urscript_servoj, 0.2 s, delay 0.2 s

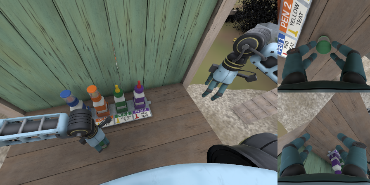R joints -34 79 49 123 -90 107 69, 345 -411 240, 0 1 -100, -73 68 0, 67, tips 19 -42 131, 19 42 131, -19 42 131, -19 -42 131. L joints 80 49 -106 136 -112 79 -59, 294 130 74, 0 0 -100, -85 -52 0, 37, tips 19 27 130, 19 -26 130, -19 -26 130, -19 26 130. Torso joints 700. Base. Camera 125 -19 613, 60 -15 -79, -24 -97 0
servoj([-0.5909, 1.3733, 0.8560, 2.1440, -1.5697, 1.8678, 1.1961]) # right
rq_move(101) # right
set_thumb([0.019, -0.042, 0.131]) # right
set_index([0.019, 0.042, 0.131]) # right
set_middle([-0.019, 0.042, 0.131]) # right
set_ring([-0.019, -0.042, 0.131]) # right
servoj([1.3966, 0.8618, -1.8570, 2.3733, -1.9581, 1.3710, -1.0260]) # left
rq_move(172) # left
set_thumb([0.019, 0.027, 0.130]) # left
set_index([0.019, -0.026, 0.130]) # left
set_middle([-0.019, -0.026, 0.130]) # left
set_ring([-0.019, 0.026, 0.130]) # left
set_torso([0.700])
set_base([0.000, 0.000, 0.0000])

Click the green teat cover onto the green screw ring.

servoj([-0.5928, 1.3712, 0.8540, 2.1452, -1.5729, 1.8651, 1.1954]) # right
rq_move(99) # right
servoj([1.3560, 0.8356, -1.9185, 2.3219, -2.0382, 1.3143, -1.0199]) # left
rq_move(156) # left
set_thumb([0.018, 0.030, 0.132]) # left
set_index([0.019, -0.030, 0.131]) # left
set_middle([-0.019, -0.030, 0.131]) # left
set_ring([-0.019, 0.030, 0.131]) # left
set_torso([0.701])
